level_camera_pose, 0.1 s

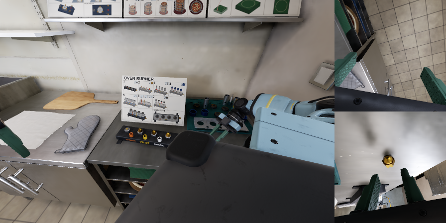R 257 491 447, -63 71 -32, 44 0 -90, 36. L -315 198 95, 0 100 0, -57 0 -82, 110. Base. Head -55 36. Camera 538, 0 59 81, 100 0 0
R564623362437571468544500410036 L421550274500600500443500418110 B500500500 E500500

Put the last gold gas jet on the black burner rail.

R564623362437571469544500410036 E501500
